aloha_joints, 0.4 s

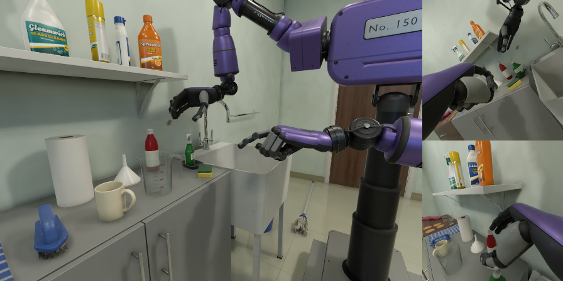R joints -29 137 -63 135 -45 -81 -128, 445 -831 1141, 74 11 -66, 40 -86 30, 90, tips 26 24 218, 37 140 220, 7 140 220, -22 141 213, -48 144 191. L joints 38 3 -83 98 -2 -27 40, 472 -409 951, 22 -60 -77, -26 72 -64, 0, tips 57 -136 166, 50 -192 212, 9 -70 112, -17 -66 103, -38 -65 95. Torso joints 607. Camera 1169 -153 1193, -80 -57 -19, -58 82 -2
[0.671, 0.060, -1.448, 1.715, -0.031, -0.476, 0.704, 0.00, 0.057, -0.136, 0.166, 0.050, -0.192, 0.212, 0.009, -0.070, 0.112, -0.017, -0.066, 0.103, -0.038, -0.065, 0.095, -0.512, 2.390, -1.100, 2.348, -0.779, -1.406, -2.242, 0.54, 0.026, 0.024, 0.218, 0.037, 0.140, 0.220, 0.007, 0.140, 0.220, -0.022, 0.141, 0.213, -0.048, 0.144, 0.191, 0.607]

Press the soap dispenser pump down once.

[0.672, 0.059, -1.448, 1.715, -0.030, -0.478, 0.704, 0.00, 0.057, -0.136, 0.166, 0.050, -0.191, 0.213, 0.009, -0.070, 0.112, -0.017, -0.066, 0.103, -0.038, -0.065, 0.095, -0.453, 2.382, -1.123, 2.346, -0.803, -1.409, -2.244, 0.54, 0.027, 0.023, 0.218, 0.037, 0.140, 0.220, 0.007, 0.140, 0.220, -0.022, 0.141, 0.213, -0.048, 0.143, 0.191, 0.606]
